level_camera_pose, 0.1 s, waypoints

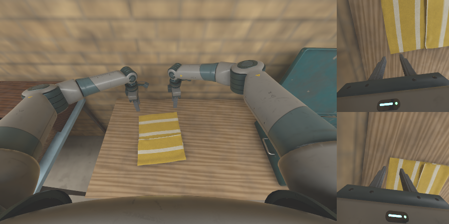R 43 682 570, 1 100 0, 12 0 -99, 50. L -205 681 541, 0 100 0, 11 0 -99, 49. Base. Head 0 54. Camera 829, 0 81 59, 100 0 0
R511670393501600500512500401050 L449670385500600500511500401049 B500500500 E500500

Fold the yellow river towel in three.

R511675393501600499512499401050 L449675385500600499511499401049 E500499
